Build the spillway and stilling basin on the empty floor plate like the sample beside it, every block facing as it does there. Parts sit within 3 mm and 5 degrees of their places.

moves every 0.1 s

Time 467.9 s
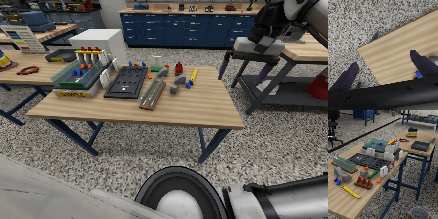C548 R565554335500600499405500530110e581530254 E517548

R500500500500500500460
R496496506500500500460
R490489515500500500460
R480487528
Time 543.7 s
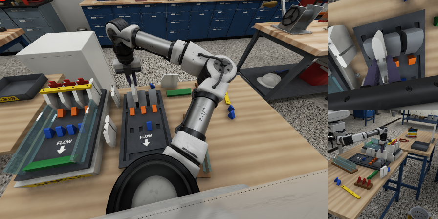C551 R459589363501600500599499517016e537547323 E490552

R500518500
R500518500
R500518500
R500517500
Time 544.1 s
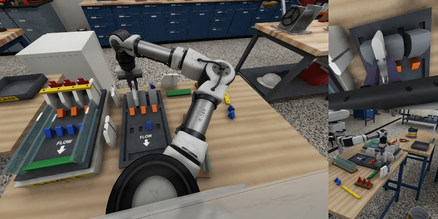C551 R459597363501600499599499517016e538550324 E490552

R500514500
R500509500
R500505500
hold
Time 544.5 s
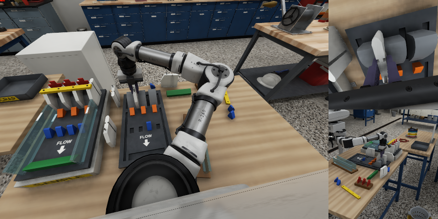C551 R459602363501600499599499517016e539553324 E490552

hold
R500500500500500500510
hold
hold
hold
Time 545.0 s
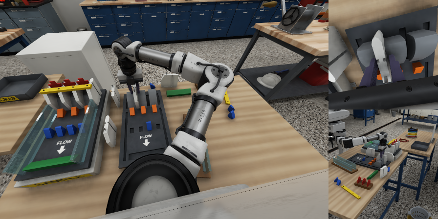C551 R459602363501600499599499517026e539553324 E490552

R500498500
R500487500
R502474501500498500500
R511465508500490500500e501491497
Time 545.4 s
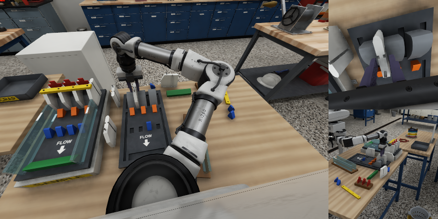C551 R459596363501600499598499518026e539550323 E490552

R523463518500481500510
R535472528500471500500e509489491
R543483534500464500500e511491490
R546492537501461500500e511500493
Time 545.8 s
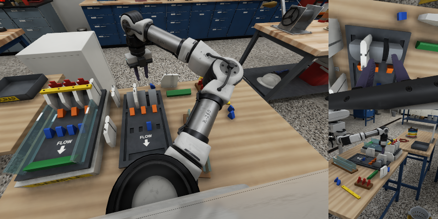C551 R473584374500600499584500555036e542547320 E490552

R545498537501460500500e508500495
R545500536500459500500e504496496
R545501536501459500500
R543504535501464500500
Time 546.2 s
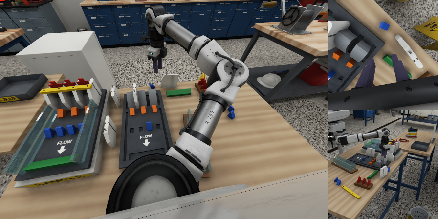C551 R493583390500600500538500592036e544547319 E490552

R539507532500469500500
R531510526500476499500
R523513519501484499500
R513514511501491500500
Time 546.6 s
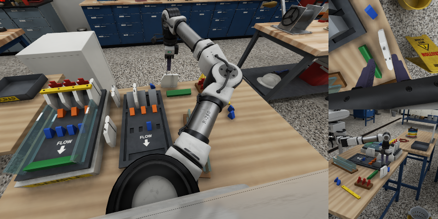C551 R507587401500600499503501600036e543551321 E490552

R505512504
R500508501
hold
hold
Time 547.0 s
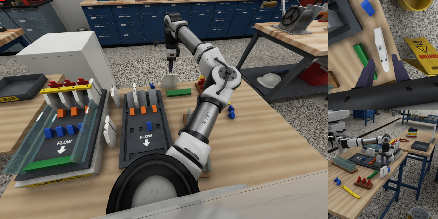C551 R508591402500600500500500600036e543553321 E490552

hold
R500510498500499499500
R500521497
R501527499
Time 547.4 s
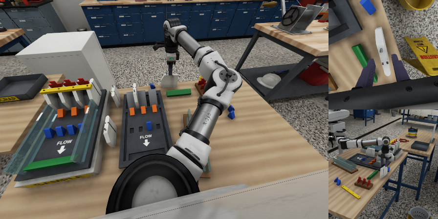C551 R508597401501600500499500600036e545555321 E490552

R500526500
R499522500
R500515500
R500507500
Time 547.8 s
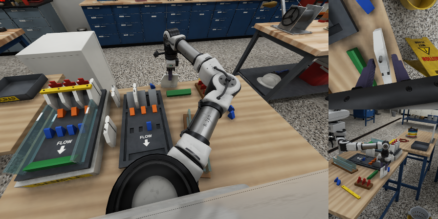C551 R508605401501600500499500600036e546559321 E490552

R500502500
hold
R500500500500500500464
hold
hold
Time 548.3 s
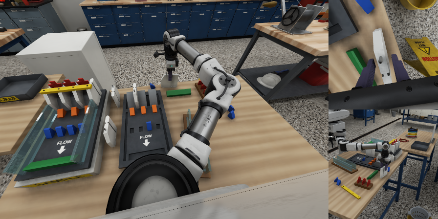C551 R508605401501600500499500600029e546559321 E490552

hold
hold
hold
R500499500
R500494500
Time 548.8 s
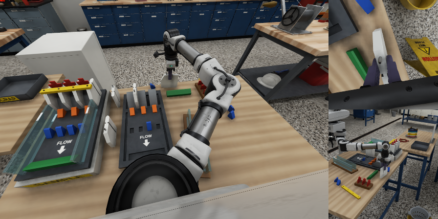C551 R508605401501600500499500600016e546559321 E490552

R500489500
R500486500
R500487500
R500492500
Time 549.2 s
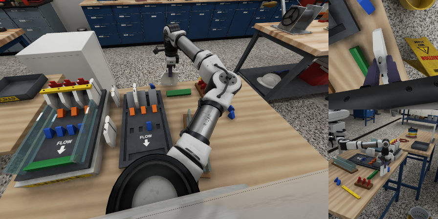C551 R508600401500600500500500600016e546557321 E490552

hold
R500499500
hold
R500497500
R500486500
R500472499500499500500
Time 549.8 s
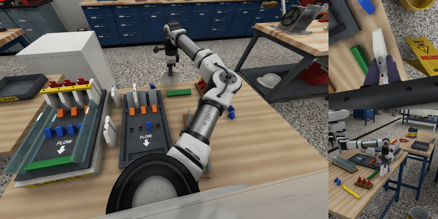C551 R508597401501600500500500600016e545555321 E490552

R498456498500495500500
R494446496500490500500
R481446488500482500500
R468454480500474500500
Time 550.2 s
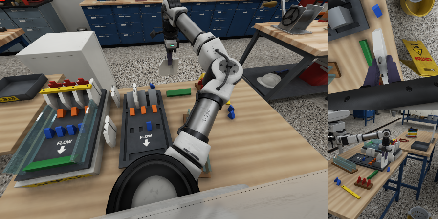C551 R504577399500600500484500599016e540545321 E490552

R457470472500468500500
R451484468500465500500
R448493466500463500500
R446497465500462500500e491491502
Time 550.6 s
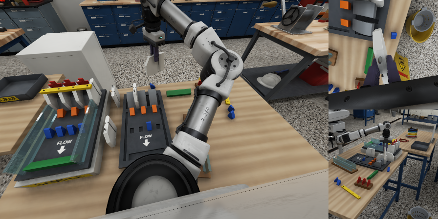C551 R484568386501600500438500578016e538541321 E490552

R446500465499461500500e488492503
R446500465499461500500
R446504466500462500500
R447508467500464500500
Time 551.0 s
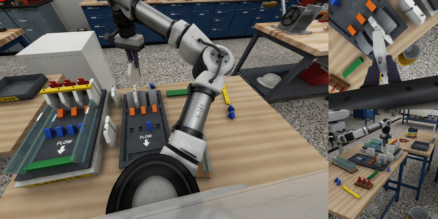C551 R461568371501600500405501531016e531540324 E490552

R452520469499468500500
R459532474499472500500
R473543484500479501500e494510506
R488547493500487501500e502508502
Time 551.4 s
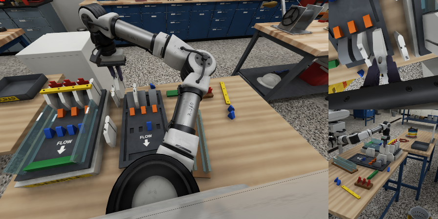C551 R443582361501600500401501489016e524545329 E490552

R497542497500494500500
R500534499500498500500
R501522501
R501512501
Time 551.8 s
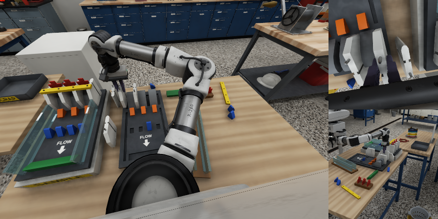C551 R442597360501600500401501483016e526550330 E490552

R500506500
hold
R500500500
hold
hold
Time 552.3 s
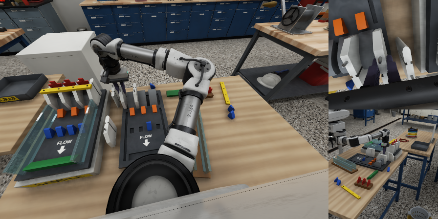C551 R442598360501600500401501484016e526551330 E490552

R503502501
R506504502
R505505501
R501505500
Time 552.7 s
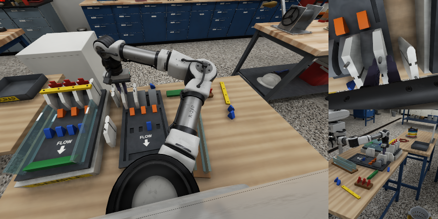C551 R444600361501600500401501484016e528552330 E490552

R500505500
R500505500
R500503500
hold
hold
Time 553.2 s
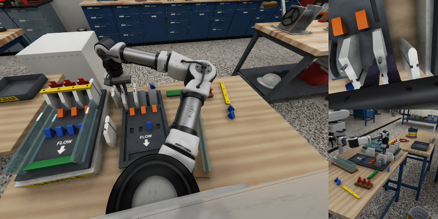C551 R444602361501600500401501484016e528553330 E490552

R500501500500500500510
hold
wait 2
R500500500
hold
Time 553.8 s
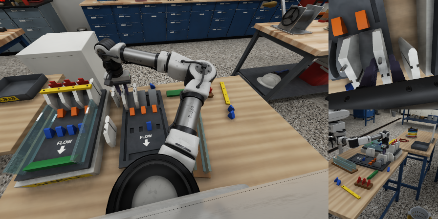C551 R444602361501600500401501484026e528553330 E490552

R500494500
R500484500
R496473501500499500500
R490464503500498500500
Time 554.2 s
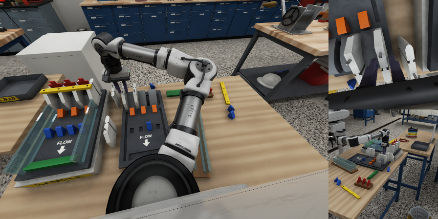C551 R443596361501600500401501483026e527550330 E490552

R481468506500497500510
R471482509500496500500
R468496511500496500500
R472505510500497501500
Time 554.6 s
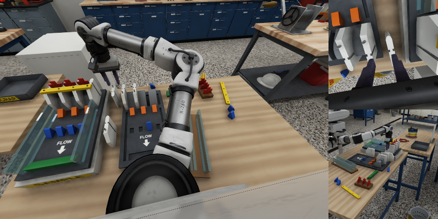C551 R433587365501600500402501478036e515546332 E490552

R481508506500498501500
R492510503
R498508501
hold
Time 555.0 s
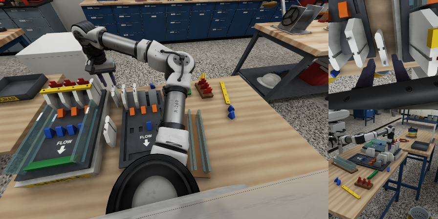C551 R428591366500600500403500476036e510548334 E490552

hold
hold
R501511500500499500500
R501522500
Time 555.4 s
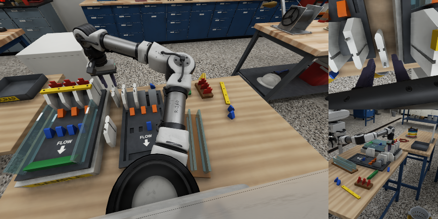C551 R428594366500600500403500476036e511549334 E490552

R501528500
R500526500
R500521500
R500515500
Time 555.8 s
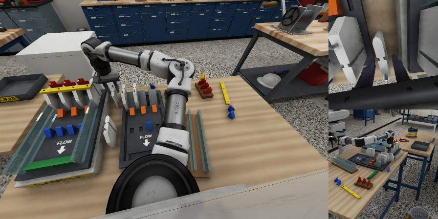C551 R428604366500600500403500475036e512554335 E490552

R500507500
hold
hold
R500500500500500500464
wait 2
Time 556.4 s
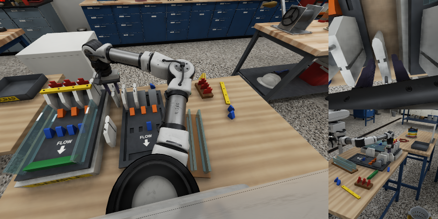C551 R428605366500600500403500476031e512555335 E490552

hold
hold
hold
R500497500
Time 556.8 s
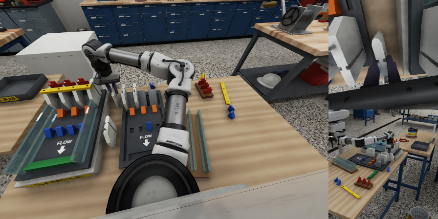C551 R428605366500600500403500476016e512555335 E490552

R500492500
R499488500
R500486500
R500488500
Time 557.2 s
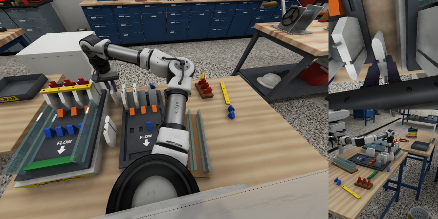C551 R428600366500600500403500475016e512553335 E490552

hold
hold
hold
hold
R500485500
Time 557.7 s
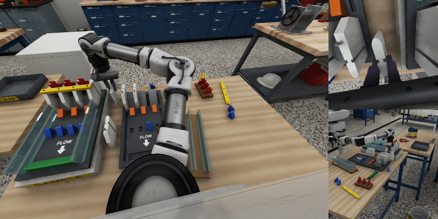C551 R428600366500600500403500476016e512552335 E490552

R500469500
R500453499
R501445500500503500500
R507451500500516500500
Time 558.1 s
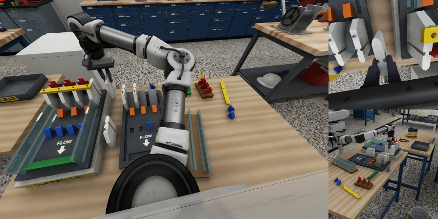C551 R428582366500600500403500477016e509544333 E490552

R514465500500532500500
R519479500500540500500
R522488500500543500500
R522494500500543500500
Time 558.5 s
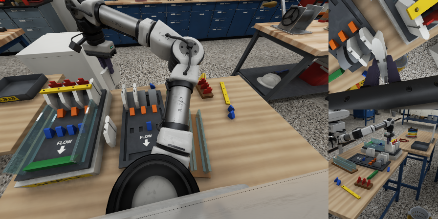C551 R435571366500600500405500531016e514536328 E490552

R521497500499543500500
R521499500499543500500
R520499500500543500500e517497493
R520499500500543500500e516499494
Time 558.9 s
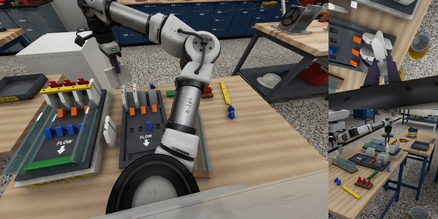C551 R444570366500600500443500582016e522533324 E490552

R519500500499543500500
R519500500499543500500e515499493
R519499500500543500500e515502494
R520499500500543500500e515498492
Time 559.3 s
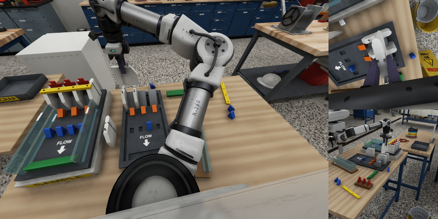C551 R453570366500600499504501600016e528532321 E490552

R520499500500544500500e515501494
R520499500500544500500e515501493
R521500500499543500500e515498490
R523500500499543500500e516503492
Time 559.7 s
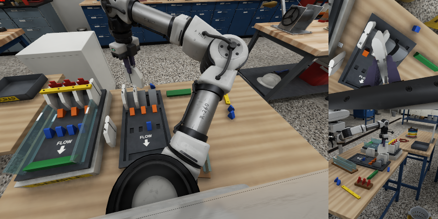C551 R462571366500600499564501577016e535532317 E490552

R524501500500543500500e518502490
R526505500500543500500e518497486
R526510500499540500500e519506490
R516520500499525500500e516516498
